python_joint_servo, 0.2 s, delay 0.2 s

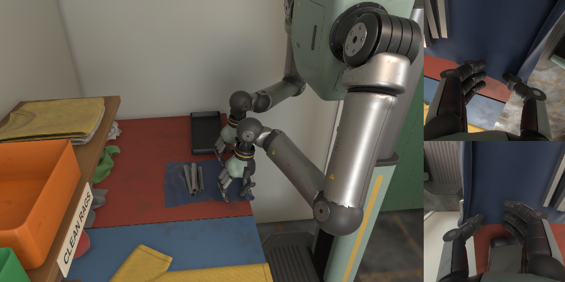R joints -11 23 -43 126 25 -95 14, 329 -104 822, 17 3 -98, 97 16 18, 29, tips 0 -24 145, 23 23 147, 0 23 147, -23 23 147. L joints 14 29 -75 122 58 -102 29, 334 82 821, 18 3 -98, -97 -18 -19, 29, tips 0 24 144, 23 -23 146, 0 -23 147, -23 -23 146. Torso joints 812. Base. Camera 444 830 1511, -5 -84 -54, -100 7 -3
right.servo_j([-0.190, 0.396, -0.752, 2.206, 0.429, -1.661, 0.243])
right.gripper.move(0.029)
right.move_thumb(0.000, -0.024, 0.145)
right.move_index(0.023, 0.023, 0.147)
right.move_middle(0.000, 0.023, 0.147)
right.move_ring(-0.023, 0.023, 0.147)
left.servo_j([0.239, 0.497, -1.308, 2.121, 1.011, -1.772, 0.509])
left.gripper.move(0.029)
left.move_thumb(0.000, 0.024, 0.144)
left.move_index(0.023, -0.023, 0.146)
left.move_middle(0.000, -0.023, 0.147)
left.move_ring(-0.023, -0.023, 0.146)
torso.move(0.812)
base.move(0.000, 0.000, 0.000)

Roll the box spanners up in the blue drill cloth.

right.servo_j([-0.197, 0.412, -0.768, 2.212, 0.428, -1.652, 0.262])
right.gripper.move(0.042)
right.move_thumb(0.000, -0.037, 0.147)
right.move_index(0.023, 0.024, 0.147)
left.servo_j([0.240, 0.509, -1.332, 2.129, 1.005, -1.765, 0.534])
left.gripper.move(0.043)
left.move_thumb(0.000, 0.038, 0.148)
left.move_middle(0.000, -0.022, 0.146)
